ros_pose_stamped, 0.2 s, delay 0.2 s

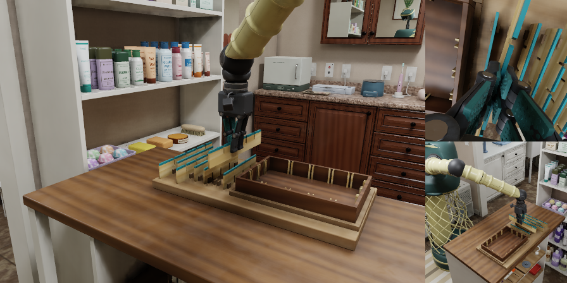R 874 -337 127, 1 0 -100, 47 88 0, 3. Base. Camera -4 -404 396, 95 14 -28, 15 -99 1
pose: {position: {x: 0.8745, y: -0.3367, z: 0.1274}, orientation: {x: 0.241, y: 0.971, z: 0.000, w: 0.003}}
gripper: {position: 0.0033}
base: {forward: 0.0000, left: 0.0000, turn_left: 0.000}

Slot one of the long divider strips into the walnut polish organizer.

pose: {position: {x: 0.8686, y: -0.4177, z: 0.1366}, orientation: {x: 0.539, y: 0.843, z: 0.001, w: 0.002}}
gripper: {position: 0.0002}
base: {forward: 0.0002, left: 0.0000, turn_left: 0.000}
